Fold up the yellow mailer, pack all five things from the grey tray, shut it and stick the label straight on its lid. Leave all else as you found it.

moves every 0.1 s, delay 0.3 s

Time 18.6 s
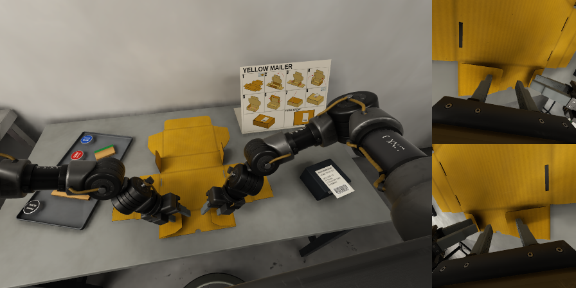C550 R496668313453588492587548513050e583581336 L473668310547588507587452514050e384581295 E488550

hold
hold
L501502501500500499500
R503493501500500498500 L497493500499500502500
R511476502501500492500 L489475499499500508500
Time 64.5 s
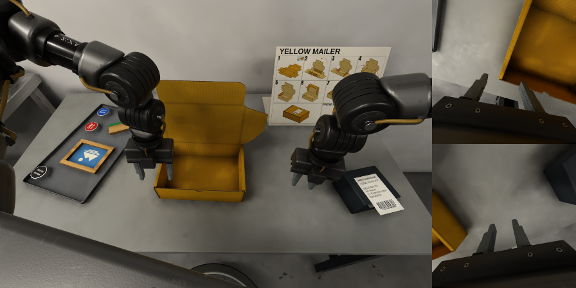C551 R563628315500600500597500475034e615534299 L456625320494598483600507506067e409531339 E514552

L448501529512486501500
L452501533513487502500
L455502538513489502500
L460504544513491503500e478506480
L464505550513492503500e487505487
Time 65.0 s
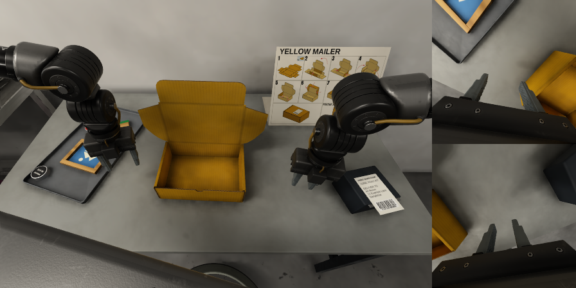C551 R563628315500600500597500475034e615534299 L430626331497600495595505531067e380534324 E514552

L468506553512493504500e496504496
L470506554511494504500
L470506555509495504500
L470505556508495503500
L471505555507496503500
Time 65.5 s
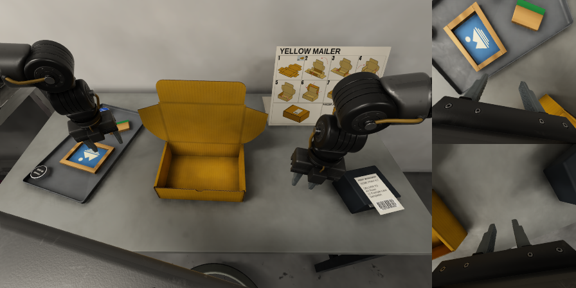C551 R563628315500600500597500475034e615534299 L412628352492599513589501545067e370537314 E514552

L472505555506496503500
L472504555505496503500
L472504554504496503500
L472504554504496503500
L473505554504496502500
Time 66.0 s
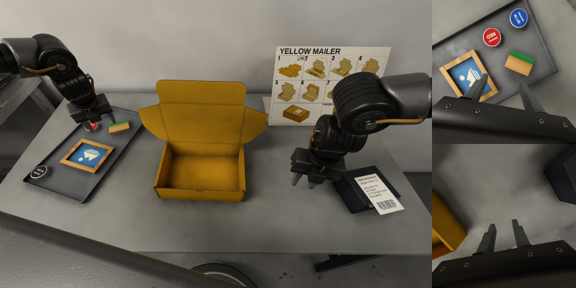C551 R563628315500600500597500475034e615534299 L397631378486596523585500553067e372540318 E514552

L473504555505496502500
L473505555505496503500
L479503544504497503500
L490501525
hold
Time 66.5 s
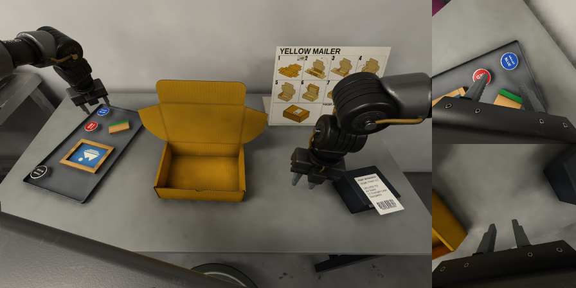C551 R563628315500600500597500475034e615534299 L382633404481595526581500559067e384544328 E514552

hold
hold
hold
hold
L501501502
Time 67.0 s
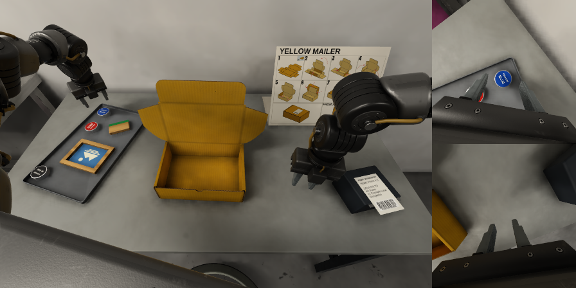C551 R563628315500600500597500475034e615534299 L378634412478593528580500561067e394548335 E514552

L502501502
hold
L501500501
hold
hold
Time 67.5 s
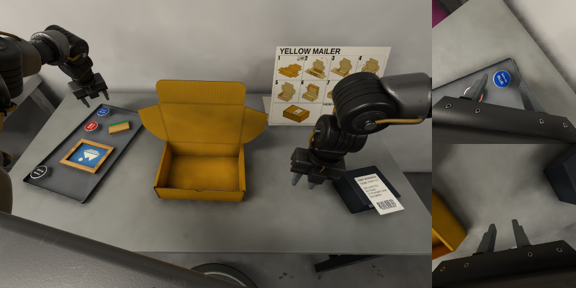C551 R563628315500600500597500475034e615534299 L378634413478593528580500560067e394549335 E514552

L500502500
L499512500
L498524500
L498531499
L499529500
L500523500
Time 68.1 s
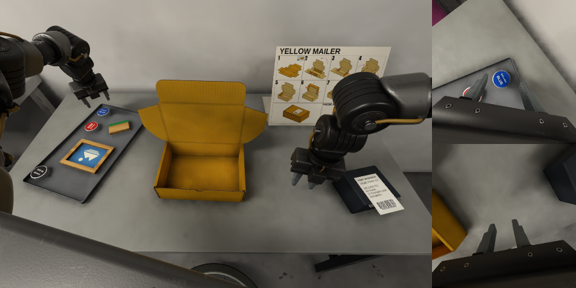C551 R563628315500600500597500475034e615534299 L378635413478593529580500560067e395550336 E514552

L501517500
L500509499
hold
hold
hold
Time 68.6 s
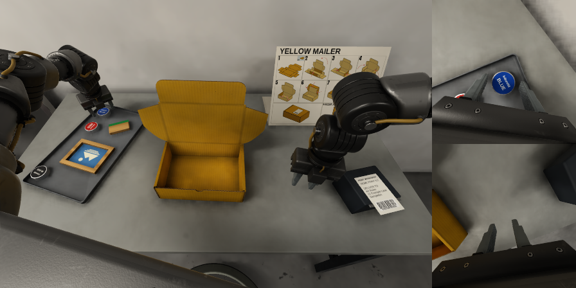C551 R563628315500600500597500475034e615534299 L378648413478593528580500560067e398559336 E514552

hold
hold
L500499500
L499499500
hold
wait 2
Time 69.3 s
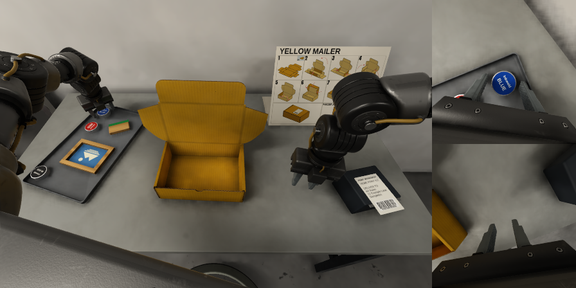C551 R563628315500600500597500475034e615534299 L378649413478593528580500560067e398559336 E514552

L500500499500500500460
L500500499500500500460
L500499500500500500460
L500499500500500500460
L500499500500500500460
L500500500500500500490
L500500500500500500490
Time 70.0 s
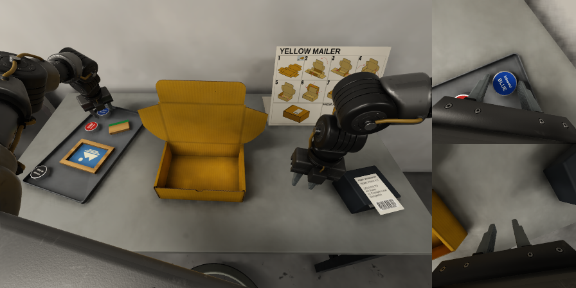C551 R563628315500600500597500475034e615534299 L377649413478593528580500560051e398559336 E514552

L500500500500500500490
L500499500
L500497500
L501487499
L502472497500501500500
L506464489500505500500
L512466478500512500500
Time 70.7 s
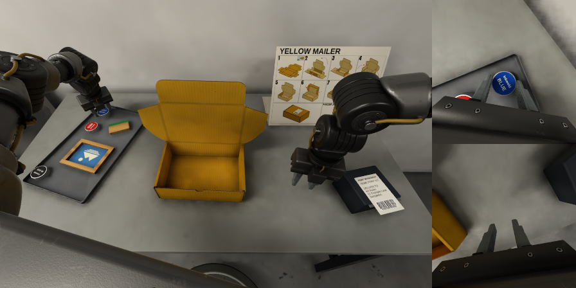C551 R563628315500600500597500475034e615534299 L377649413478593528580500560048e398559336 E514552

L519476465500519500500
L524484456500525499500e448485460
L528488451499528499500
L529489449499529499500
L530490449499529500500
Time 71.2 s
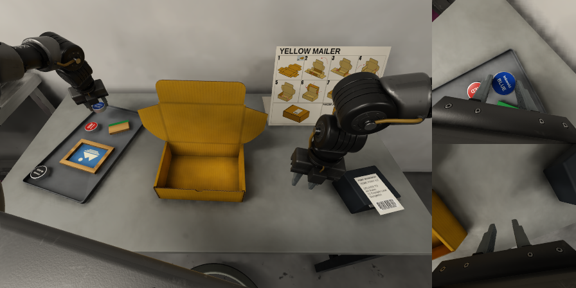C551 R563628315500600500597500475034e615534299 L381635406482593532587501549048e384546328 E514552

L531491448499530500500
L531492448499530499500
L531493447499531499500
L531495446499531499500
L531496446499531499500
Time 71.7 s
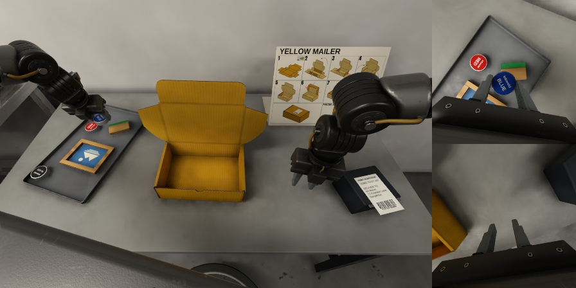C551 R563628315500600500597500475034e615534299 L395630382498593536600501504048e364544309 E514552

L531498446497531498500
L532498445495532497500
L534498447494533497500
L536497451494534497500
L540498460496535498500
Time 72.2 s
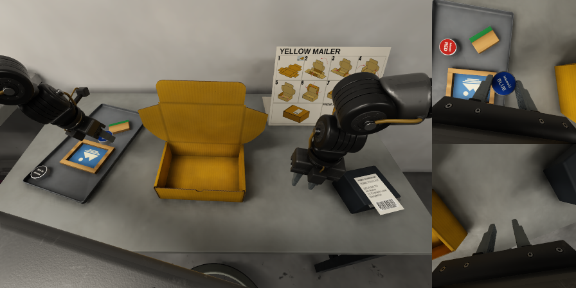C551 R563628315500600500597500475034e615534299 L410627356516593532589500455048e355547295 E514552

L545499470499536499500e512490524
L551500480501536499500e522487538
L553500486503536499500e528486544
L554500489503533499500e534489547
L555500491504528499500e540490548
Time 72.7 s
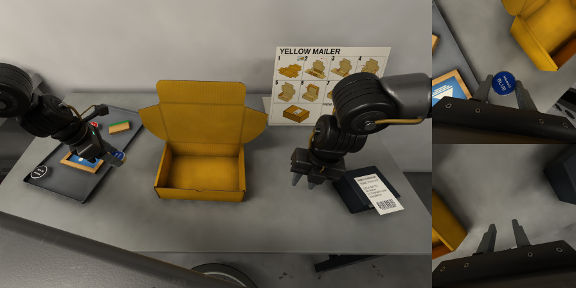C551 R563628315500600500597500475034e615534299 L428626335532594512551494414048e356547296 E514552

L556500493503521499500e545491548
L558500494502515499500e550492547
L558500496501508499500e552494543
L558500497e555495539
L555501497
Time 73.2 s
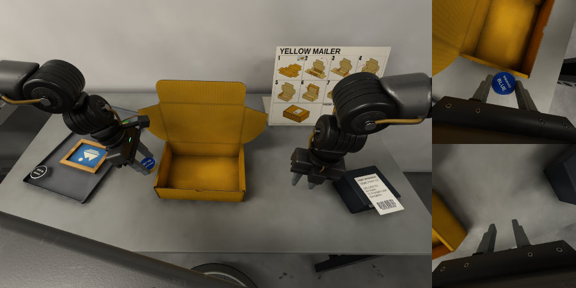C551 R563628315500600500597500475034e615534299 L454626330535594500503499400048e373541318 E514552

L551506496
L537517498
L522530499
L508540500
L501544500e505533503
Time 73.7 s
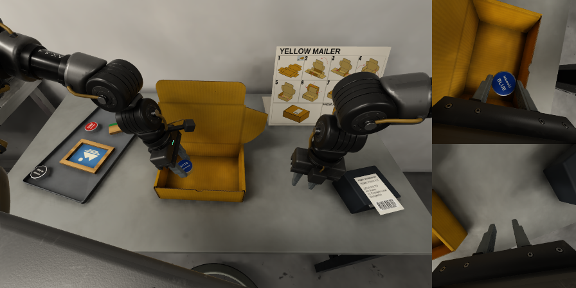C551 R563628315500600500597500475034e615534299 L481627328536593498496500400048e400539337 E514552

L498539500
L499529500
L500517500
hold
L499502500
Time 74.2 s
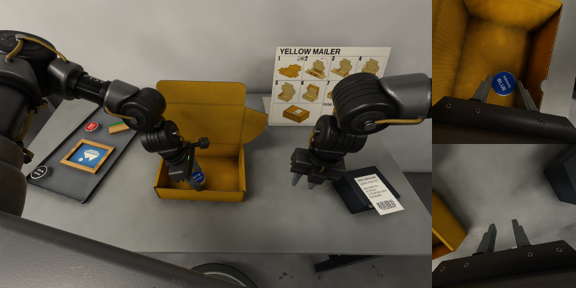C551 R563629315500600500597500475034e615534299 L487645328536593498496499400048e408553341 E514552

hold
hold
L499500500500501501519
hold
L500500500500500500500
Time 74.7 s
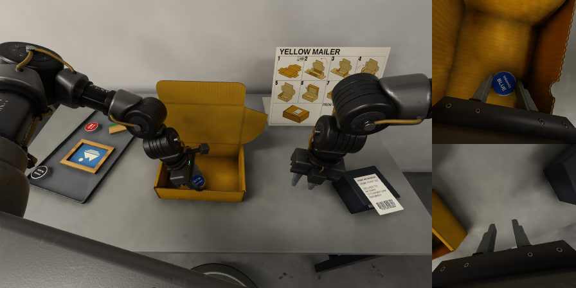C551 R563629315500600500597500475034e615534299 L487649328536593498496500400048e407557341 E514552

hold
hold
L500498500
L500489500
L500472500
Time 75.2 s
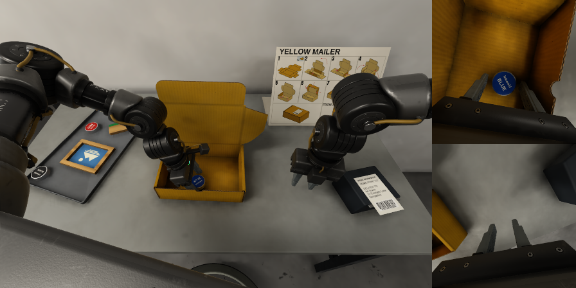C551 R563629315500600500597500475034e615534299 L487650328536593498495500400067e408557341 E514552

L499457500
L495450499
L485456500e482463491
L470470501
L455484502
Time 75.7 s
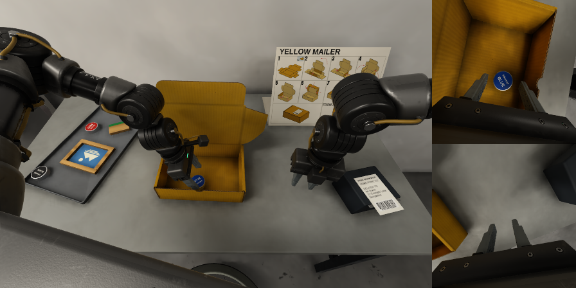C551 R563629315500600500597500475034e615534299 L486638328536593499495500400067e407550340 E514552

L445494502
L440498503499498501500
L439499504498494501500
L441499506497486502500
L442499507496478504500
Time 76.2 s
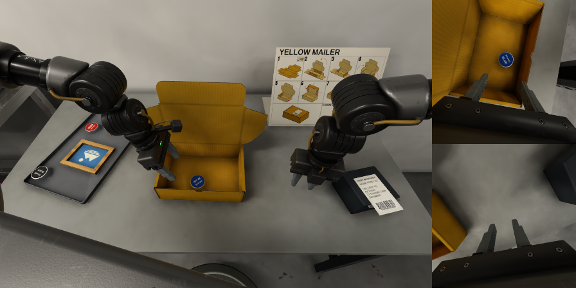C551 R563629315500600500597500475034e615534299 L468627329536593498496500400067e389540331 E514552

L442500509495471506500e466502461
L443500511494465506500e473501464
L444501515493460507500
L447502520494459507500
L450504527495460507500
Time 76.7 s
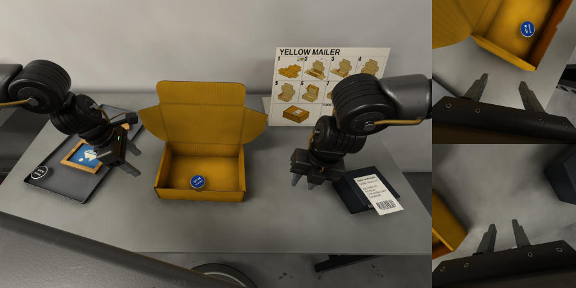C551 R563629315500600500597500475034e615534299 L439626332531595503528495404067e365542310 E514552

L454505535496461507500
L456506541497461507500
L458506545498462507500
L458507547498462506500e512494518
L460506547498464505500
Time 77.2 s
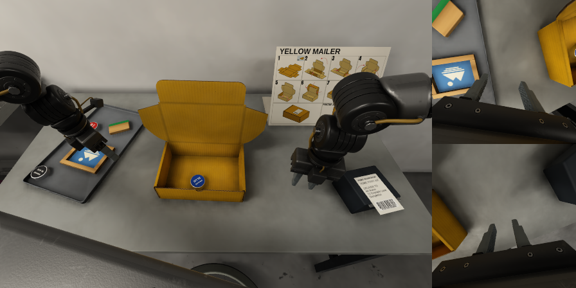C551 R563628315500600500597500475034e615534299 L415628344516598510581492443067e358544300 E514552

L460506547497464504500
L461507547496465503500
L461507547496466501500
L462507547495466500500
L465506542495469500500e538503538
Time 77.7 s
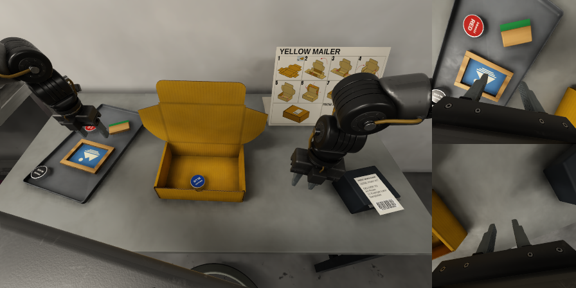C551 R563628315500600500597500475034e615534299 L395631366502599510600498501067e364542308 E514552

L471505536496473500500e541503537
L476504531497478500500e543510534
L481503526498482500500
L488502517499489501500
L496500509
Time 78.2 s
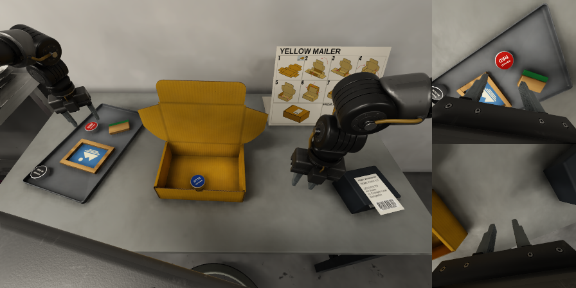C551 R563628315500600500597500475034e615534299 L378634385500600501587499550067e379544324 E514552

hold
hold
L500502500
L500513500
L499525500
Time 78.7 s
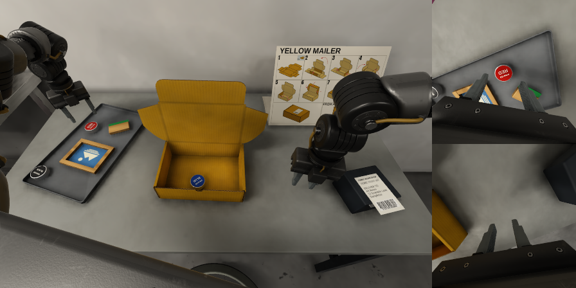C551 R563628315500600500597500475034e615533299 L373634391500600500580500561067e391548333 E514552

L499531500
L499529499
L500523499
L500516500
L500509500
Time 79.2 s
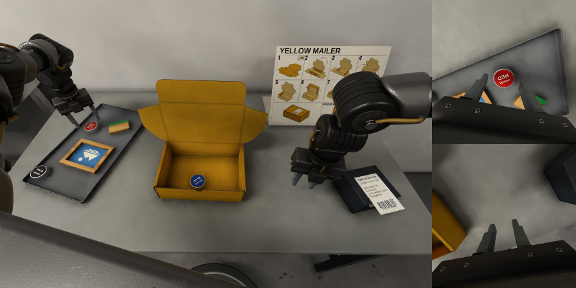C551 R563628315500600500597500475034e615533299 L373644391500600500580500561067e393553334 E514552

hold
hold
L500500500
hold
hold
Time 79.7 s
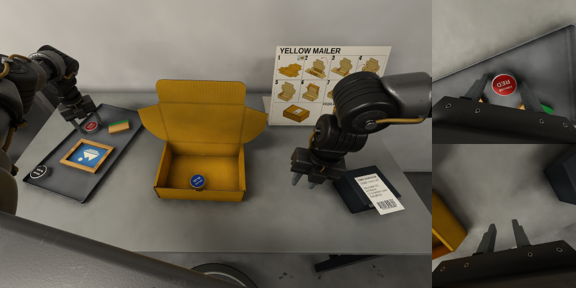C551 R563628315500600500597500475034e615533299 L373649390500600500580500560067e394559334 E514552

L500500500500500500460
L500499500500500500460
L500499499500500500460
L500499500500500500460
L500500500500500500490
L501500500500500500490
L500500499500500500490
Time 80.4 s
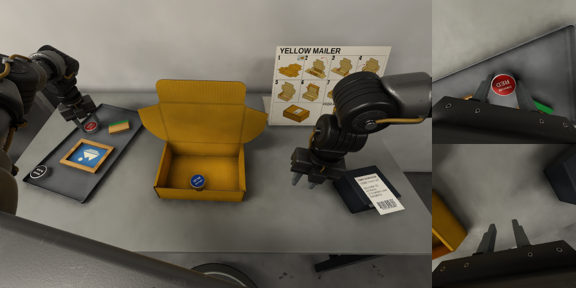C551 R563628315500600500597500475034e615533299 L373649390500600500580500560049e394559334 E514552

hold
L500499500
L500498500
L501487499
L502471497500501500500
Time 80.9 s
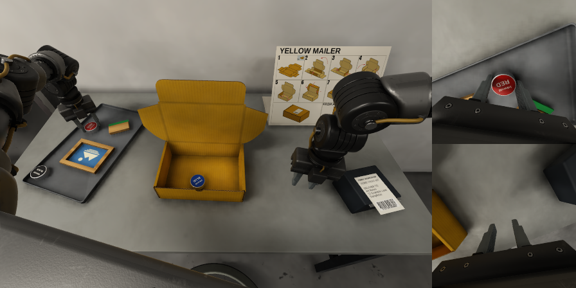C551 R563628315500600500597500475034e615533299 L373649390500600500580500560048e394559334 E514552

L508462490500506500500
L515465478500514500500
L524474467500522499500
L531481458499528499500
L535486454499531499500
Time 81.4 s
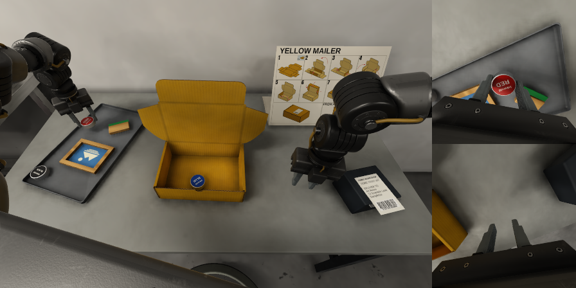C551 R563628315500600500597500475034e615533299 L375639388499600500582501557048e389551332 E514552

L537488452499533500500
L537489451499533499500e478490475
L536490451498532499500e483494480
L536493450497533498500e487496484
L537495450497533498500
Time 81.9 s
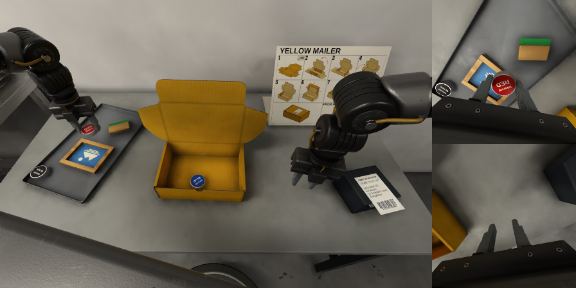C551 R563628315500600500597500475034e615533299 L390631368499600501599501512048e370541316 E514552

L538496451496534498500
L538496452496534498500
L539497456496535498500
L541498463497535498500
L545499473499536498500e524490525
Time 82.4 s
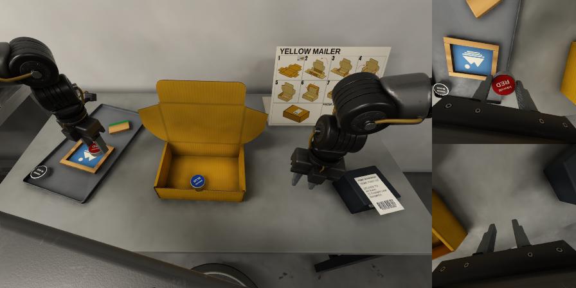C551 R563628315500600500597500475034e615534299 L408628345501600498591498458048e364540308 E514552

L549500483500536499500
L551500490501537499500
L553500496501537499500
L554500499502535499500
L554500501502530499500e556492535
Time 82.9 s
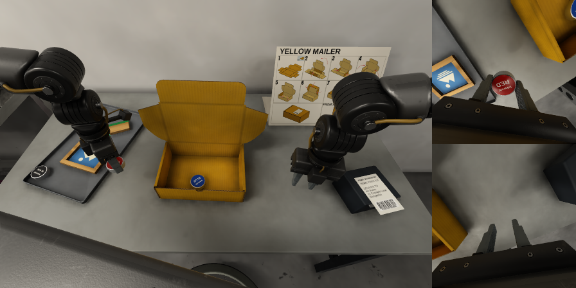C551 R563628315500600500597500475034e615534299 L429627331500600496551497414048e372536317 E514552

L555500503502524499500e558492531
L557500506501518499500
L558500509501511500500
L559499511
L560499512
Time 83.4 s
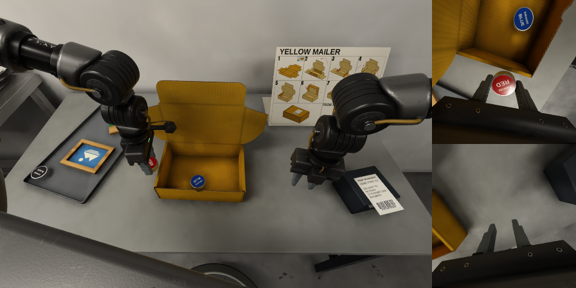C551 R563629315500600500597500475034e615534299 L455627331500600499502499400048e398533335 E514552

L559500512500500499500e557499510
L557502512
L552505511
L540515508
L524529505
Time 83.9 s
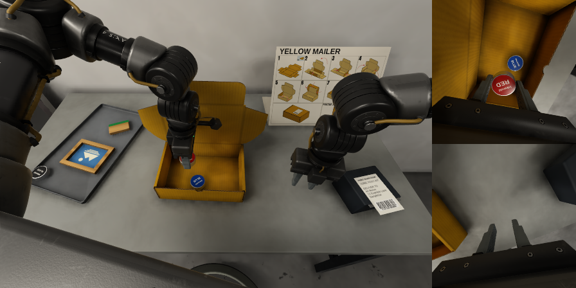C551 R563628315500600500597500475034e615534299 L483627336500600499495499400048e426532344 E514552

L510540503
L502545501
L499541500
L499530500
L499518500
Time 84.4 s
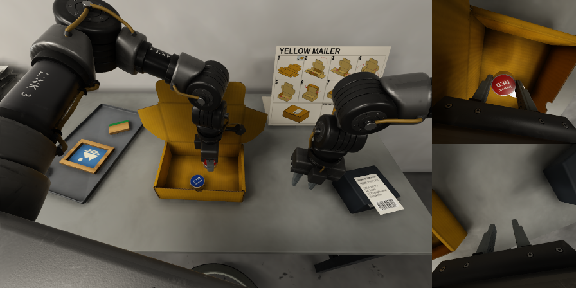C551 R563628315500600500597500475034e615534299 L497639339500600499495499400048e444540346 E514552

hold
hold
hold
hold
hold
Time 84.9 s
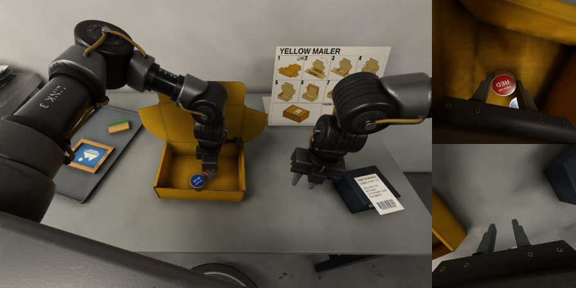C551 R563628315500600500597500475034e615534299 L497650339500600500495500400048e445550346 E514552

L500500500500500500519
hold
hold
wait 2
L500499500
L500489500
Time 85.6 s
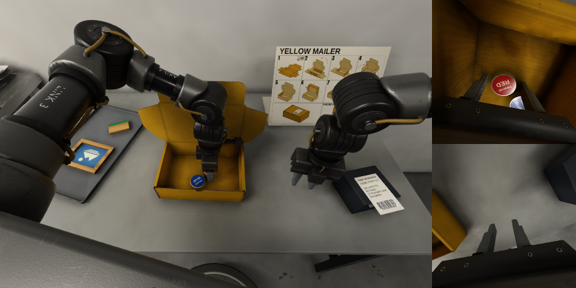C551 R563628315500600500597500475034e615534299 L497650339500600500495500400067e445550346 E514552

L500472500e499476499
L499457499
L497449499
L487454497
L473467494
L458482491
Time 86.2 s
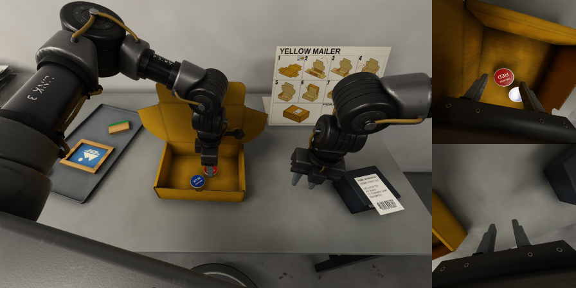C551 R563628315500600500597500475034e615534299 L497639339500600500495500400067e444542346 E514552

L448492490
L442497488
L440499487e443498488
L441500488500498501500e443498485
L441500490500495501500e442500481
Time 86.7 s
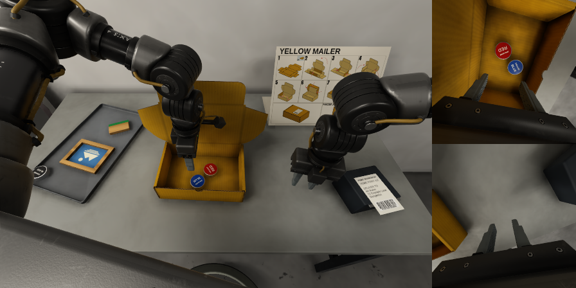C551 R563628315500600500597500475034e615534299 L480627336501600500495500400067e428532344 E514552

L441501492500489501500e440504476
L441501495499482500500e439505470
L440503497499473500500
L440503501500466500500
L441505502500462501500
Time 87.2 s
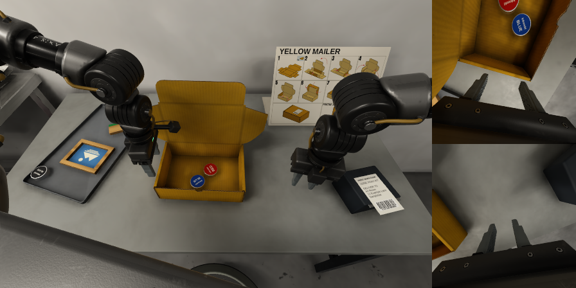C551 R563628315500600500597500475034e615533299 L452626331500600500505500400067e400532336 E514552

L440505504500460501500
L440505504500460501500
L440505504500460500500e459514452
L440505504500461500500
L440505504500461501500
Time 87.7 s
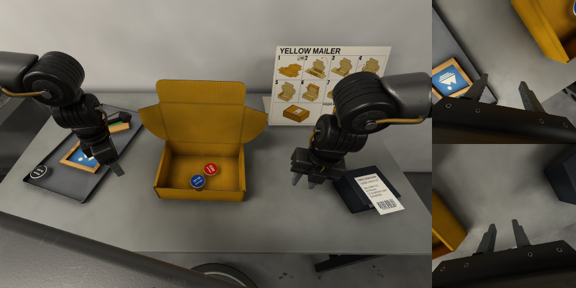C551 R563628315500600500597500475034e615534299 L423628332500600500560500420067e372537317 E514552

L441505504500462501500
L440505504500462501500
L440505504501463501500
L441505504500464501500
L440504505500464501500
